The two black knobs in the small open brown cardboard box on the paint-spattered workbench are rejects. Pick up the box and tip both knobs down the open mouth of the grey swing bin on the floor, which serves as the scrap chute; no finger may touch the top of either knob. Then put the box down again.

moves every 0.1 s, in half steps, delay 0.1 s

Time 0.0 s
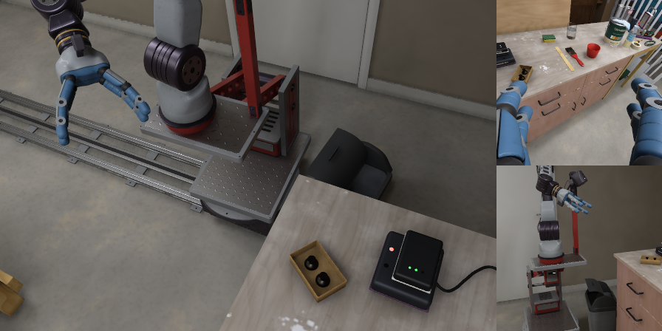C552 R422637387535549420415481451126t518426647i518574647m482574647r482426647e454582511

hold
B500499503
B500496511
B500491523
B499486535
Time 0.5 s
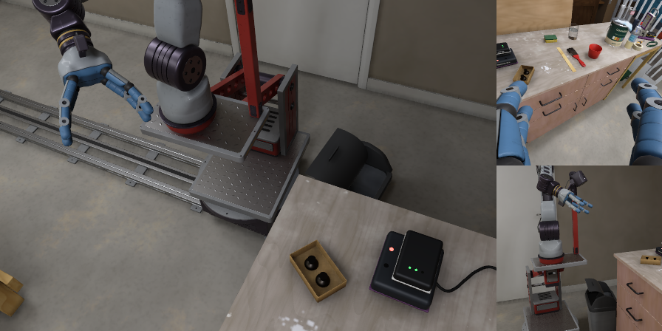C552 R426637386538549421417481448126t518426647i518574647m482574647r482426647e453582511

B499481546
B498477555
B496474563
B495472569
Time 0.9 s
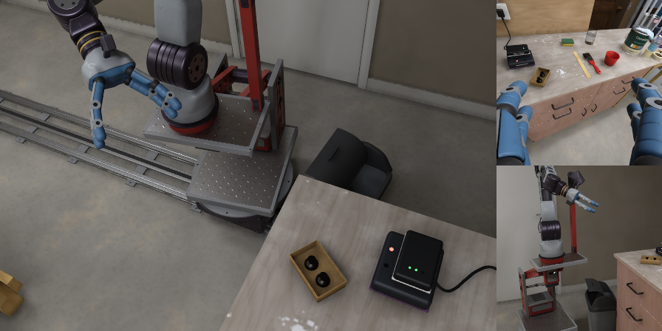C552 R443636387550549428426481435126t518426647i518574647m482574647r482426647e451582515

B494470574
B492468577
B489468579
B487469579
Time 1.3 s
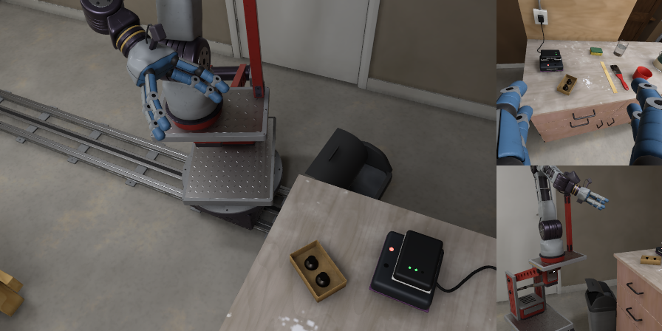C552 R468637395565549442443481420126t518426647i518574647m482574647r482426647e446582521

B486471576
B485474572
B485477567
B486480560
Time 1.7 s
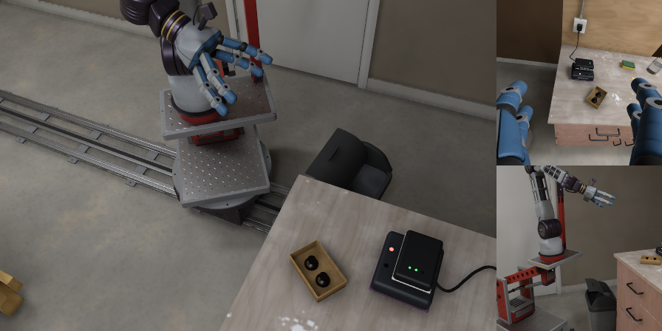C552 R492637411576549457461481410126t518426647i518574647m482574647r482426647e442582530

B488484551
B490488541
B492491530
B494494519
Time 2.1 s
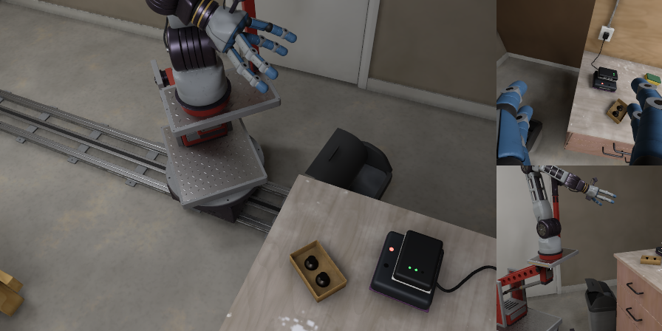C552 R504637423581549467473481406126t518426647i518574647m482574647r482426647e440582535

hold
hold
hold
hold
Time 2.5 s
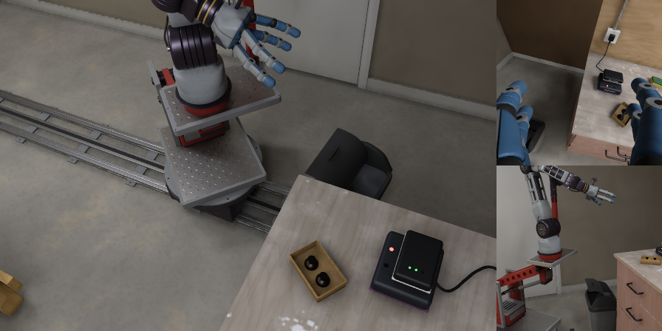C552 R505637425581549468475481405126t518426647i518574647m482574647r482426647e440582535

hold
R504504495507506499500t500503500i500497500m500497500r500503500
R509508489516514498500t500507500i500493500m500493500r500507500
R513512481522520501500t500510500i500491500m500491500r500509500
R514516478522524501500t500510500i500490500m500490500r500510500
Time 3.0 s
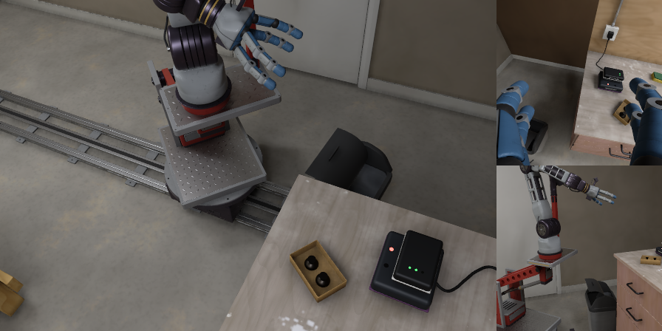C552 R506638423580551467468488406120t518432647i518568647m482568647r482432647e438582533

R517518472521528503500t500509500i500490500m500490500r500510500
R517520466517530505500t500506500i500496500m500496500r500504500
R518524460510534507500t500505500i500496500m500496500r500504500
R519532456506536507500t500499500i500499500m500499500r500501500
